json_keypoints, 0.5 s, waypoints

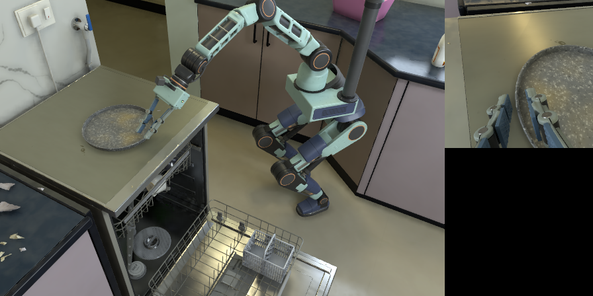R 791 286 738, 69 29 -66, 59 -76 29, 23. Camera 814 1288 1539, -21 -71 -67, -96 27 1
{"arm": {"points": [708.1, 251.6, 817.7, 778.6, 302.5, 732.2, 804.0, 269.9, 744.5]}}

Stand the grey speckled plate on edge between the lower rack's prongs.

{"arm": {"points": [712.8, 247.4, 792.5, 783.2, 298.4, 707.0, 808.6, 265.7, 719.3]}}
